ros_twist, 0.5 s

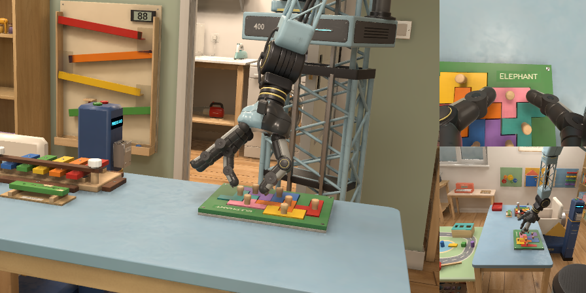R 589 231 70, 47 8 -88, 35 -93 10, 44, tips 0 -37 176, 30 114 166, 0 30 178, -30 121 160. Camera 1534 885 388, -77 -60 -21, -62 78 6

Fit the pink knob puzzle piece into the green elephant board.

twist: {linear: {x: -0.079, y: -0.033, z: 0.133}, angular: {x: 0.00, y: 0.00, z: 0.00}}
gripper: {position: 0.040}
thumb: {thumb_x: 0.000, thumb_y: 0.002, thumb_z: 0.000}
index: {index_x: 0.000, index_y: 0.005, index_z: -0.003}
middle: {middle_x: 0.000, middle_y: 0.000, middle_z: 0.000}
ring: {ring_x: 0.000, ring_y: 0.000, ring_z: 0.000}
